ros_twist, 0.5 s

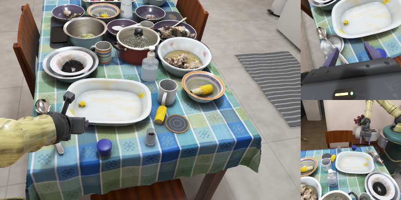R 426 79 871, 18 68 -72, 97 -24 2, 77. Camera 488 -512 1549, 22 68 -70, 97 -23 8

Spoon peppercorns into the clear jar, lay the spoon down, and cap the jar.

twist: {linear: {x: 0.107, y: -0.074, z: -0.026}, angular: {x: 0.01, y: 0.02, z: -0.74}}
gripper: {position: 0.077}
